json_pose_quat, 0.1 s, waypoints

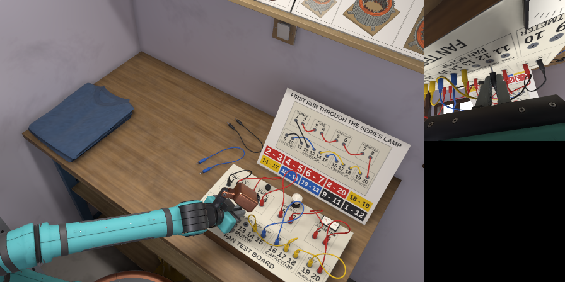R 296 -381 96, 53 -57 -63, 73 68 0, 10. Camera -350 -359 1153, 66 6 -75, 9 -100 -1
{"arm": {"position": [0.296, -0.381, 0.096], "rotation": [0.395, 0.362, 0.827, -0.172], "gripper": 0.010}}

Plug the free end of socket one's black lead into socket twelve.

{"arm": {"position": [0.295, -0.381, 0.095], "rotation": [0.394, 0.363, 0.826, -0.174], "gripper": 0.008}}
